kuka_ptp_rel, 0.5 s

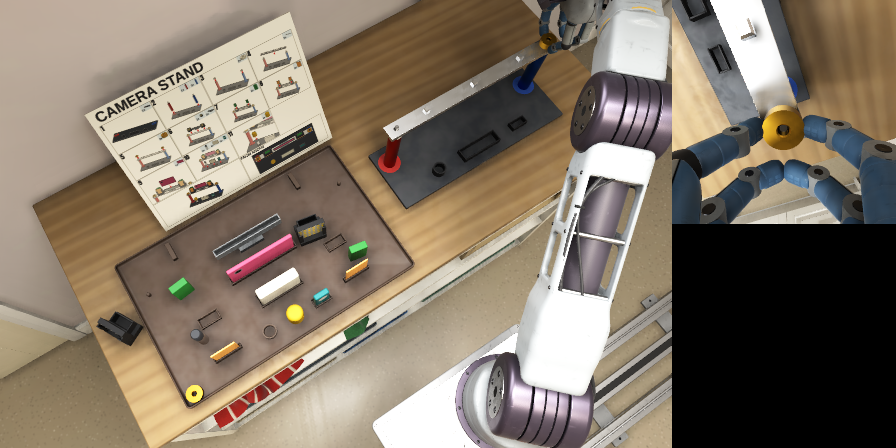R joints 45 52 51 0 77 -26, 799 -517 176, 1 0 -100, 95 -32 1, 26, tips 18 -21 147, 18 21 147, -18 6 142, -18 -7 142. Torso joints 420. Camera 418 272 1097, 29 -19 -94, -54 -84 0

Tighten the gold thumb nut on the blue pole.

PTP_REL {A1 -0.30, A2 -3.15, A3 6.08, A4 -0.05, A5 -2.73, A6 62.92}
GRIP(10.7)
